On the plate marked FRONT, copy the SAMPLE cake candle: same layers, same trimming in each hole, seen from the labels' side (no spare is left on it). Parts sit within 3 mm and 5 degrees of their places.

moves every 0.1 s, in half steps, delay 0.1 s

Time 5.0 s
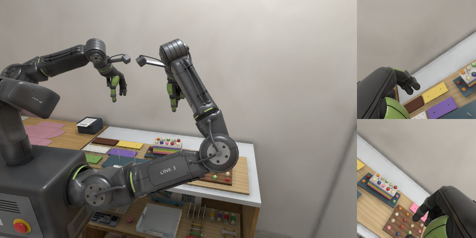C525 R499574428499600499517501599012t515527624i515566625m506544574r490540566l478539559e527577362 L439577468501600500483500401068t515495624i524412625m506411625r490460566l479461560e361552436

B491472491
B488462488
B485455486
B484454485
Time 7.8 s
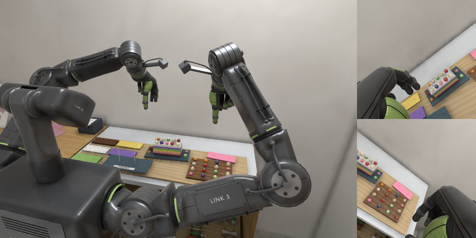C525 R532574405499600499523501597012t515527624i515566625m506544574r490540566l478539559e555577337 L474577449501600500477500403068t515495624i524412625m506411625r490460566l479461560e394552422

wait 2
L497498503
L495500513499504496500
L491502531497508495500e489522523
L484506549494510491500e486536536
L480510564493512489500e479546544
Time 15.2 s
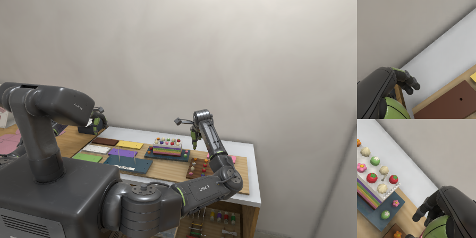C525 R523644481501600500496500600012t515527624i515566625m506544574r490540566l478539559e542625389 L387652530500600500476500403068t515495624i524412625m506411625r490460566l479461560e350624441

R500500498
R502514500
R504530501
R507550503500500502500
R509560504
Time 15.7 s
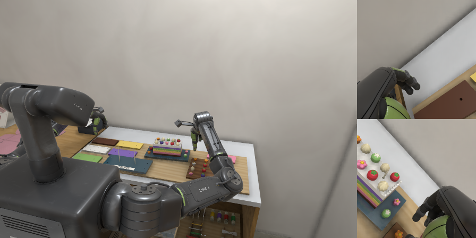C525 R523648481500600500496500600012t515527624i515566625m506544574r490540566l478539559e542627389 L387652530500600500476500403068t515495624i524412625m506411625r490460566l479461560e350624441

R509550502
R504530501500500500500
R500512500
hold
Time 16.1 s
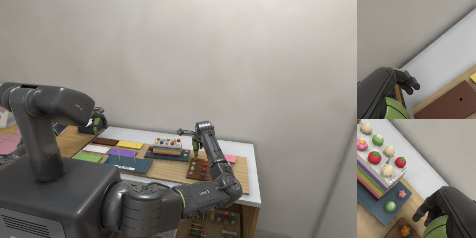C525 R525659482499600500496500600012t515527624i515566625m506544574r490540566l478539559e541631387 L387652530500600500476500403068t515495624i524412625m506411625r490460566l479461560e350624441

hold
hold
R502498498
R502502498
R502504498500502500500
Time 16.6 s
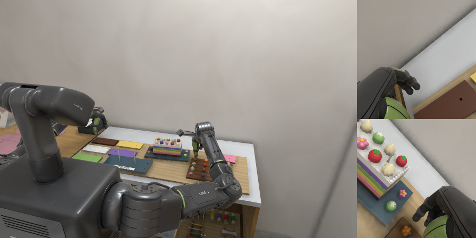C525 R525659482500600500496500600012t515527624i515566625m506544574r490540566l478539559e541632387 L387652530500600500476500403068t515495624i524412625m506411625r490460566l479461560e350624441

R500506498
R500508498
R500508498
R500506498
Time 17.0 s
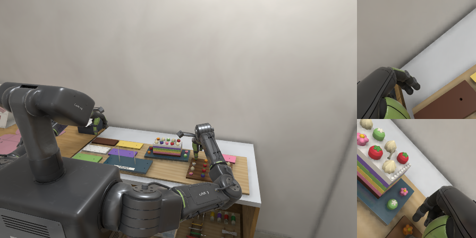C525 R525661482500600500497500600012t515527624i515566625m506544574r490540566l478539559e541632387 L387652530500600500476500403068t515495624i524412625m506411625r490460566l479461560e350624441

R500506498
R500508498
R500508498
R500506498
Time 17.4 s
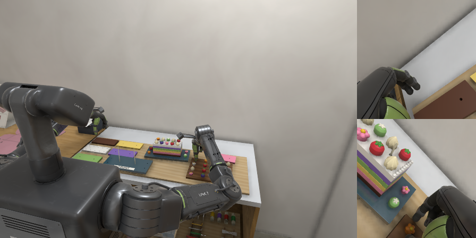C525 R525663482500600500497500600012t515527624i515566625m506544574r490540566l478539559e541633386 L387652530500600500476500403068t515495624i524412625m506411625r490460566l479461560e350624441

R499506496
R499504496
R500502498
R500502498
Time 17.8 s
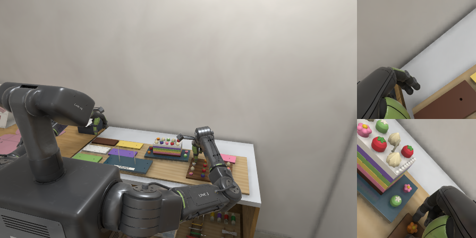C525 R525665482500600500497500600012t515527624i515565625m506544574r490540566l478539559e541634386 L387652530500600500476500403068t515495624i524412625m506411625r490460566l479461560e350624441

R500502498
R500498498
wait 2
Ri499501501
Ri499502501
hold
Rt500504500i500495500
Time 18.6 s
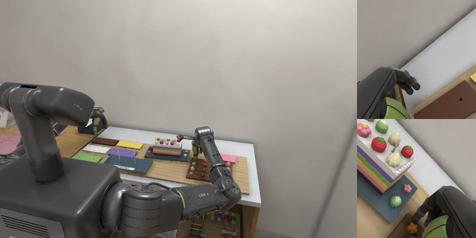C525 R525665482500600500497500600012t515527624i515566626m506543574r490540566l478539559e541634386 L387652530500600500476500403068t515495624i524412625m506411625r490460566l479461560e350624441

R500500498500500498500i501494500
Rt500504501i501493500
Rt500504500i501493499
Rt500501500i500496499
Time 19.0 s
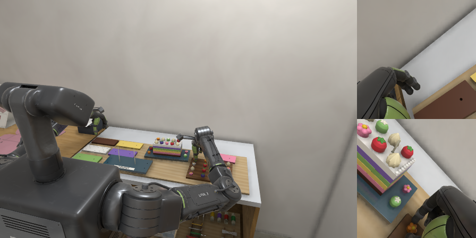C525 R525665483500600500497500600007t515530625i515562626m506543574r490540566l478539559e541634386 L387652530500600500476500403068t515495624i524412625m506411625r490460566l479461560e350624441

Rt501503499i501496499m500500498r500500498l501500499
Rm500500497r500500497l501500498
hold
R500496498i500497499m500500497r500501498l500500498
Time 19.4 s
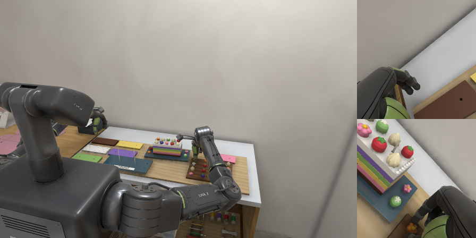C525 R525665482500600500497500600007t515530625i516561626m506544572r490540564l479539558e541634386 L387652530500600500476500403068t515495624i524412625m506411625r490460566l479461560e350624441

R500488498
R497474497
R495458497
R478444495
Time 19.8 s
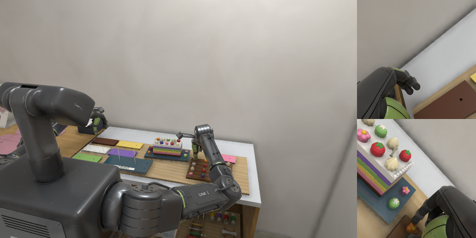C525 R525660482500600500497500600007t515530625i515560626m506544570r490541563l479539557e541632387 L387652531500600500476500403068t515495624i524412625m506411625r490460566l479461560e350624441

R449430491
R427426486
R419426486
R416446484
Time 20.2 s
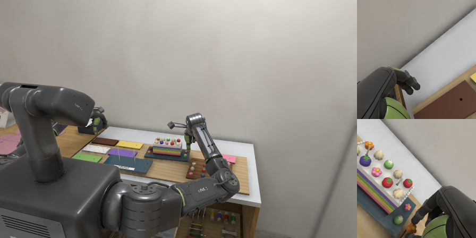C525 R513647480500600500497500600007t515530625i515560626m506544570r490541563l479539557e540629390 L387652530500600500476500403068t515495624i524412625m506411625r490460566l479461560e350624441

R416478484
R410508484
R401526481
R397536480
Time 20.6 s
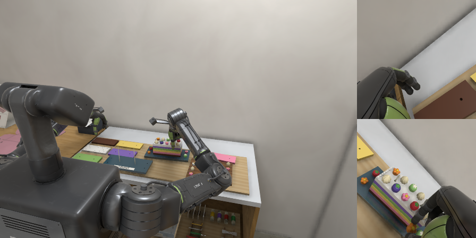C525 R494644478501600500497500600007t515530625i515560626m506544570r490541563l479539557e534628396 L387652530500600500476500403068t515495624i524412625m506411625r490460566l479461560e350624441

R395538481e457522526
R399538480e455518527
R408536482500500500500
R429534485
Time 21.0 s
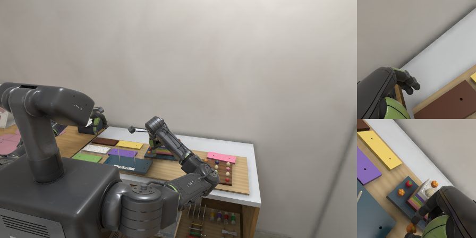C525 R469654474501600500497501600007t515530625i515560626m506544570r490541563l479539557e523634403 L387652530500600500476500403068t515495624i524412625m506411625r490460566l479461560e350624441

R461530490
R487520495
R499508496
hold
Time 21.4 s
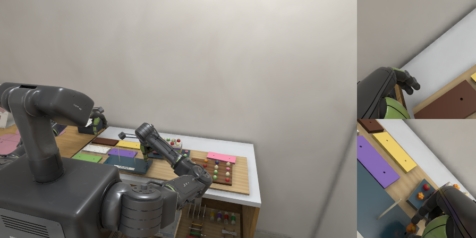C525 R464659473501600499497501600007t515530625i515560626m506544570r490541563l479539557e520637404 L387652531500600500476500403068t515495624i524412625m506411625r490460566l479461560e350624441

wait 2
R503498497
R505500495
R506502492500502500500
R505506495
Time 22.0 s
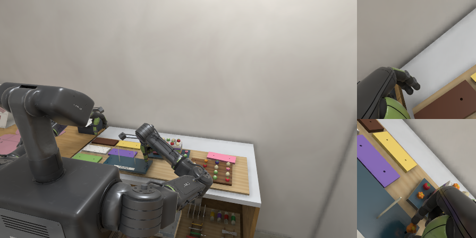C525 R464659473501600499497501600007t515530625i515560626m506544570r490541563l479539557e520637403 L387652531500600500476500403068t515495624i524412625m506411625r490460566l479461560e350624441

R502508498
R502508498
R502506498
R502506498
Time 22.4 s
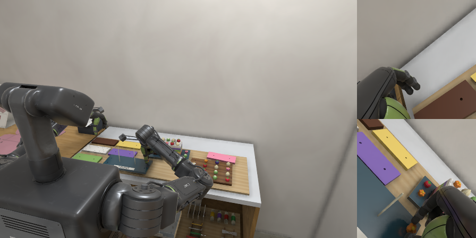C525 R464661472501600499497501600007t515530625i515560626m506544570r490541563l479539557e520638403 L387652531500600500476500403068t515495624i524412625m506411625r490460566l479461560e350624441

R502504498
R502504498
R502504498t500501500i500499500
Rt499500500i500499500
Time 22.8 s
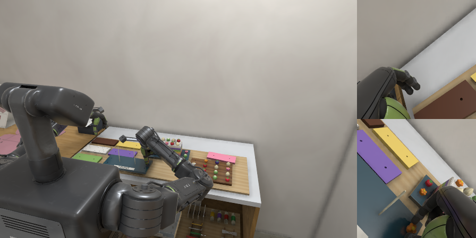C525 R464663472501600499497501600007t515530625i515560626m506544570r490541563l479539557e520639402 L387652531500600500476500403068t515495624i524412625m506411625r490460566l479461560e350624441

R502500498t500498500i500502500
Rt500496500i499504500
Rt501496500i500505500
Rt500498500i499505500m500500501r500500501l500500501
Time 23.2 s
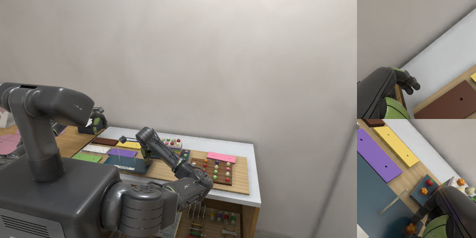C525 R464663472501600499497501600011t515527625i515563626m506544570r490541563l479539557e520639402 L387652531500600500476500403068t515495624i524412625m506411625r490460566l479461560e350624441

Rt500501500m500500502r500500502l500500502
hold
Rm500500502r500500502l500500502
Rm500500502r500499501
Ri500499500r500499501
hold
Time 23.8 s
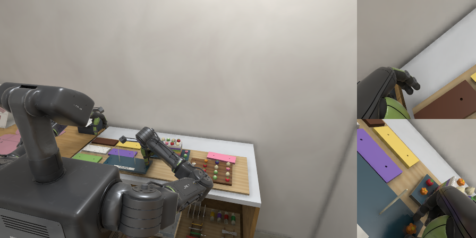C525 R464663472501600499497501600013t515527625i515567626m506544573r490540565l478539559e520639402 L387652531500600500476500403068t515495624i524412625m506411625r490460566l479461560e350624441

Rm500500501
R502488498
R502472498
R511462493
R526464490
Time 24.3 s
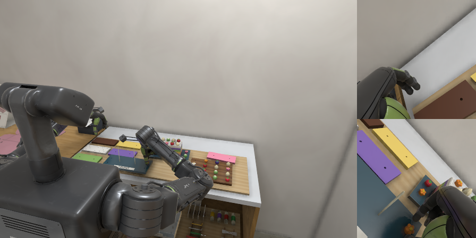C525 R464661472501600499498501600012t515527625i515566626m507543574r490540566l478539559e520638403 L387652531500600500476500403068t515495624i524412625m506411625r490460566l479461560e350624441

R554474484500502500500
R578488474
R596498470500504500500
R602502469500504500500e568496437
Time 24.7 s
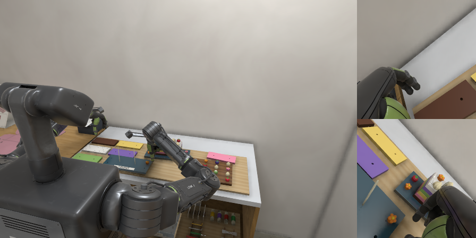C525 R477656468501600499499501600012t515527625i515566626m507544574r490540566l478539559e532637395 L387652531500600500476500403068t515495624i524412625m506411625r490460566l479461560e350624441

R601502467500504500500e567490433
R601502467500504500500
R600502469500504500500
R600502469500504500500
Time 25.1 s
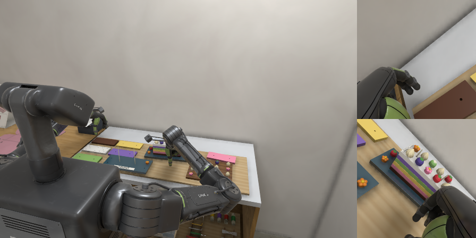C525 R497656462501600500501500600012t515527625i515566626m507544574r490540566l478539559e542635383 L387652530500600500476500403068t515495624i524412625m506411625r490460566l479461560e350624441

R600502469500504500500
R599502467
R599502467500504500500
R599502467
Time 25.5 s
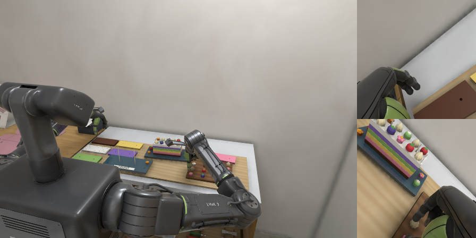C525 R518657455500600500504500600012t515527625i515566626m507544574r490540566l478539559e552632367 L387652530500600500476500403068t515495624i524412625m506411625r490460566l479461560e350624441

R594502470500504500500
R586502472
R567502479502502500500e513474460
R544500484
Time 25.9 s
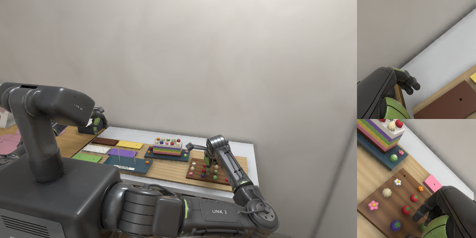C525 R539658448500600500507500600012t515527625i515566626m507544574r490540566l478539559e557627353 L387652530500600500476500403068t515495624i524412625m506411625r490460566l479461560e350624441

R524498490500502500500
hold
hold
hold
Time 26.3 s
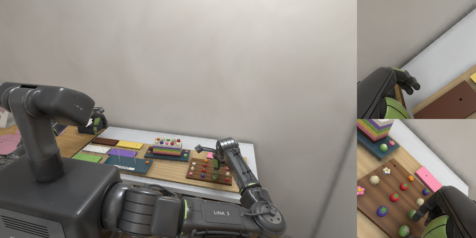C525 R545658446500600500508500600012t515527625i515566626m507544574r490540566l478539559e558624349 L387652530500600500476500403068t515495624i524412625m506411625r490460566l479461560e350624441

hold
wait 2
R496498499
hold
hold
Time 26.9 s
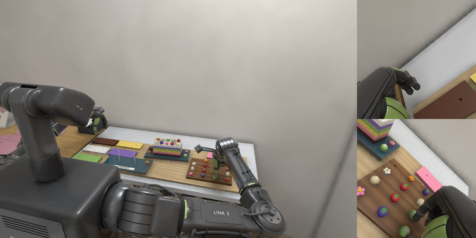C525 R545658446500600500508500600012t515527625i515566626m507544574r490540566l478539559e558624349 L387652530500600500476500403068t515495624i524412625m506411625r490460566l479461560e350624441

hold
R500506498500498500500
R498514498
R498522498
R498524498
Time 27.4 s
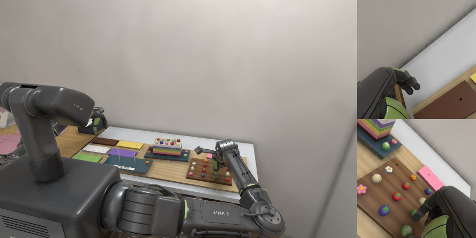C525 R545662446500600500507500600012t515527625i515566626m507544574r490540566l478539559e558625349 L387652530500600500476500403068t515495624i524412625m506411625r490460566l479461560e350624441

R500518498
R500510498
hold
hold
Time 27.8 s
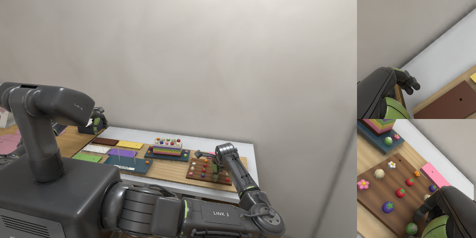C525 R545665446500600500507500600012t515527625i515566626m507544574r490540566l478539559e558625348 L387652530500600500476500403068t515495624i524412625m506411625r490460566l479461560e350624441

hold
Rt500506500i501493500
R497498497
Rt500506500i501492500
Rt500503499i500496499
Rt501504498i501494498m500500499r500500499l501500499
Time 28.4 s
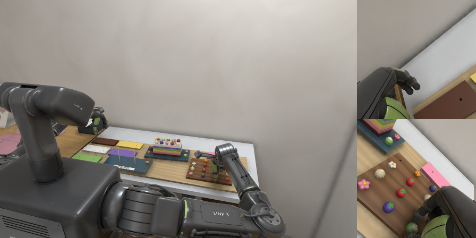C525 R545665446500600500507500600006t515531625i515562627m506544574r490540566l478539559e558625348 L387652530500600500476500403068t515495624i524412625m506411625r490460566l479461560e350624441

Rm500500497r500501498l501500498
Rt500504499
Rm500500497r500501498l500500498
hold
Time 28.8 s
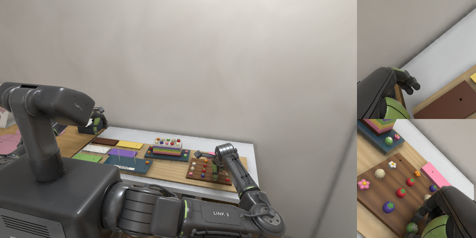C525 R545665446500600500507500600006t515531624i516561626m507544572r490541564l479539558e558625348 L387652530500600500476500403068t515495624i524412625m506411625r490460566l479461560e350624441

hold
R500488498
R500478498
R498464498
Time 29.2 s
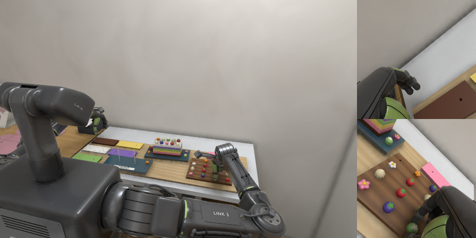C525 R545664446500600500507500600006t515531625i516561626m507544570r490541563l479539557e558625348 L387652530500600500476500403068t515495624i524412625m506411625r490460566l479461560e350624441

R496454499
R481448504
R459450509
R432456518
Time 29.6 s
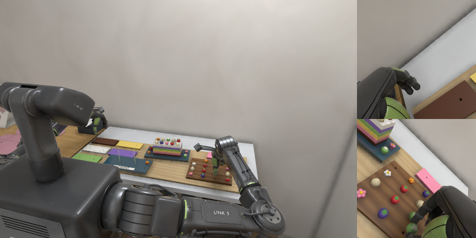C525 R542654447500600500507500600006t515531625i516561626m507544570r490541563l479539557e558624352 L387652530500600500476500403068t515495624i524412625m506411625r490460566l479461560e350624441

R407464523
R395472526
R393478526
R393480526
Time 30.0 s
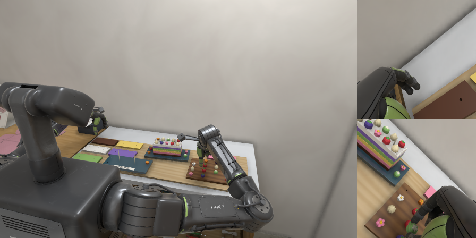C525 R525648452500600500507500600006t515531625i516561626m507544570r490541563l479539557e555627363 L387652530500600500476500403068t515495624i524412625m506411625r490460566l479461560e350624441

R395480526
R393480526
R393480526t501505499i500496499r500500499
R395478526e441490581
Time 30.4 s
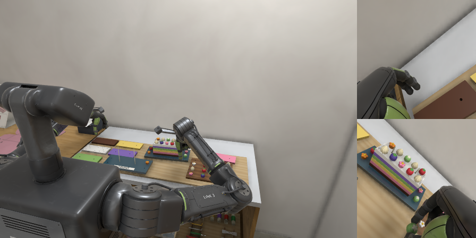C525 R500644459500600500507500600006t515531625i516561626m507544570r490541563l479539557e542629387 L387652530500600500476500403068t515495624i524412625m506411625r490460566l479461560e350624441

R397480526
R395480526
R395480526
R397480526
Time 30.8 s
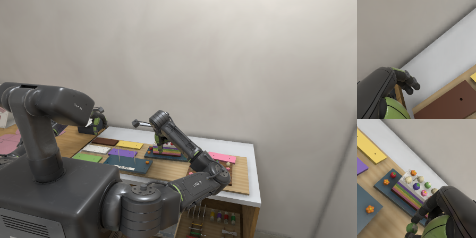C525 R480640465501600500507500600006t515531625i515561626m507544570r490541562l479539557e531627399 L387652530500600500476500403068t515495624i524412625m506411625r490460566l479461560e350624441

R397482526
R397482524e417472550
R395484524e426448544
R397494524e430438536
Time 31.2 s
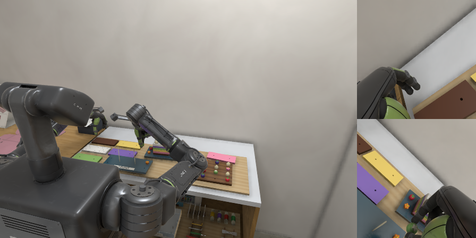C525 R454636473501600500507500600006t515531625i515561626m507544570r490541562l479539557e509619415 L387652531500600500476500403068t515495624i524412625m506411625r490460566l479461560e350624441

R399506523e424462528
R401514525e417482521
R404522522e420474516
R422542518e441470509
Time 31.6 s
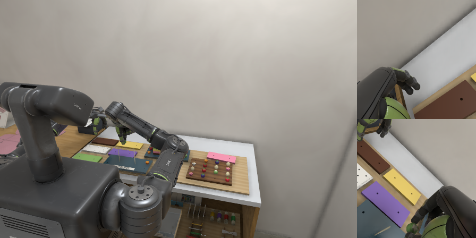C525 R434638478501600500507500600006t515531625i515561626m507544570r490541562l479539557e496613419 L387652531500600500476500403068t515495624i524412625m506411625r490460566l479461560e350624441

R442566513e454478506
R455578510500498502500e464492502
R463574508e463510500
R475554506e467516501
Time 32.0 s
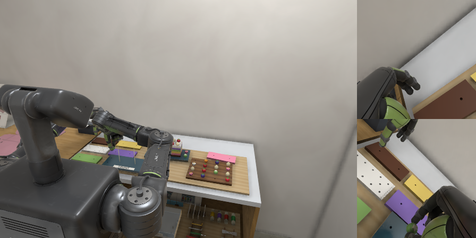C525 R420651483501600500507500600006t515531625i515561626m507544570r490541562l479539557e485608421 L387652530500600500476500403068t515495624i524412625m506411625r490460566l479461560e350624441

R486538501
R493514497
hold
hold
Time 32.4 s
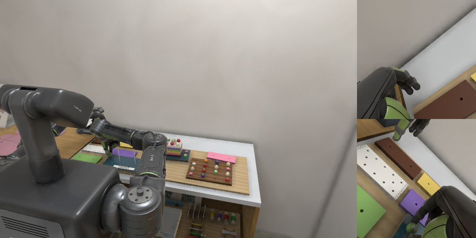C525 R416660484501600500507500600006t515531625i515561626m507544570r490541562l479539557e481611421 L387652531500600500476500403068t515495624i524412625m506411625r490460566l479461560e350624441

hold
hold
hold
R503498497
R505498497
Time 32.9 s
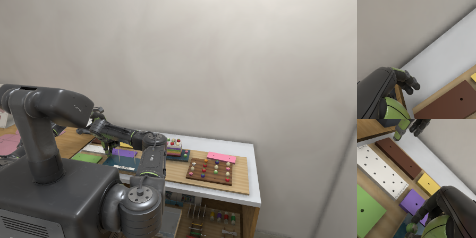C525 R416660484500600500507500600006t515531625i515561626m507544570r490541562l479539557e481611421 L387652531500600500476500403068t515495624i524412625m506411625r490460566l479461560e350624441

hold
R503496497
hold
hold
R502498500500502500500
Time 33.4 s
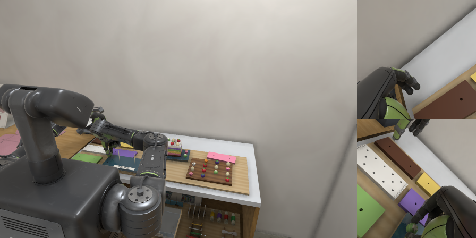C525 R416660484500600500507500600006t515531625i515561626m507544570r490541562l479539557e481611421 L387652531500600500476500403068t515495624i524412625m506411625r490460566l479461560e350624441

R504500501
R506502499500502500500
R506504499
R503504497
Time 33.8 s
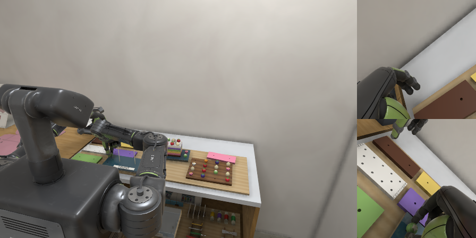C525 R417660484501600500508500600006t515531625i515561626m507544570r490541562l479539557e481611421 L387652531500600500476500403068t515495624i524412625m506411625r490460566l479461560e350624441

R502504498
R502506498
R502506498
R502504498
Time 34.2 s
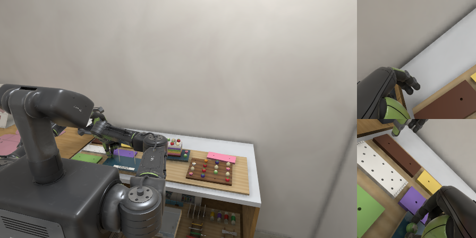C525 R417662484501600500508500600006t515531625i515561626m507544570r490541562l479539557e481612421 L387652531500600500476500403068t515495624i524412625m506411625r490460566l479461560e350624441

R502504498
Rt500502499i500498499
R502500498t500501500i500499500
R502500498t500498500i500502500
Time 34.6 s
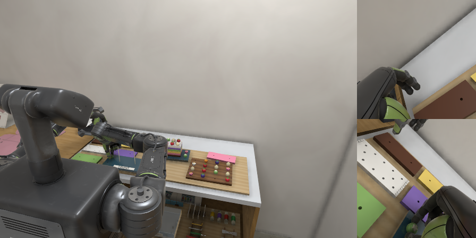C525 R417663484501600500508500600007t515530625i515561626m507544570r490541562l479539557e481613421 L387652531500600500476500403068t515495624i524412625m506411625r490460566l479461560e350624441

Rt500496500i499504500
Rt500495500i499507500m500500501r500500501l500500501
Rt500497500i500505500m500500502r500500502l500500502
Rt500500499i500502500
